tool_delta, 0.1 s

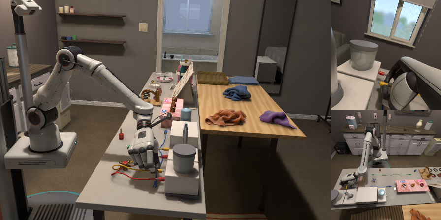R -9 630 997, 32 89 -32, -23 -26 -94, 0, tips 26 51 154, 26 81 157, 9 64 89, -14 61 79, -32 60 72. Base. Camera 672, 1 34 94, 100 -4 0

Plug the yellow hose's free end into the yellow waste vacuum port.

R508499503500501500501t501514493i503487493m500500500r500500500l501500500 B500500500
